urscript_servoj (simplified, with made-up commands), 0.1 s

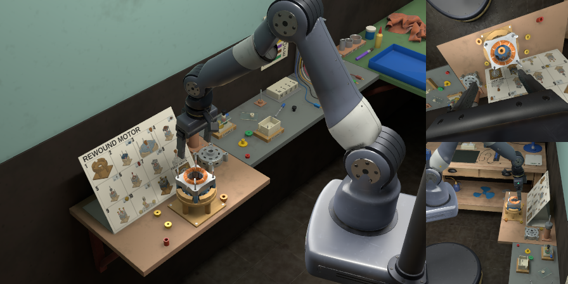R joints 11 42 88 -2 43 15, 537 -100 193, 12 -5 -99, 41 91 0, 90. Torso joints 496. Base. Camera 54 1064 1189, 27 -74 -62, -94 -34 -1
servoj([0.1959, 0.7254, 1.5408, -0.0386, 0.7439, 0.2580])
rq_move(45)
set_torso([0.496])
set_base([0.000, 0.000, 0.0000])

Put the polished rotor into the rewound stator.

servoj([0.2788, 0.7567, 1.4462, -0.0369, 0.7753, 0.1669])
rq_move(128)
set_base([0.000, 0.000, -0.0004])
